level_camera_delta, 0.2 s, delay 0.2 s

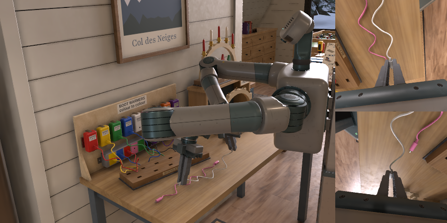R 279 714 1505, 26 87 42, -85 -1 53, 11. L 23 719 1220, -20 97 -16, 63 0 -78, 11. Base. Camera 784, -2 32 95, 100 5 0

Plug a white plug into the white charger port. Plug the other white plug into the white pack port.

R447436532500460499489 L466442533500538500489 B500500500
